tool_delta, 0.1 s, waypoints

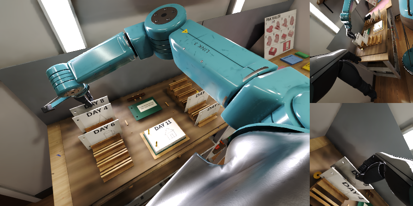R -263 423 384, 15 99 9, -51 0 86, 0, tips 16 42 124, 22 55 125, 3 55 124. L -448 334 -78, 0 100 0, -31 0 -95, 96, tips 15 12 123, 21 -106 124, 4 -106 125. Base. Head -42 48. Camera 1389, 0 74 67, 100 0 0

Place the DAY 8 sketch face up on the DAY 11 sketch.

R497501486501499501500t501518492i499491497m501491495 L500500500500500499500 B500500500 E502500
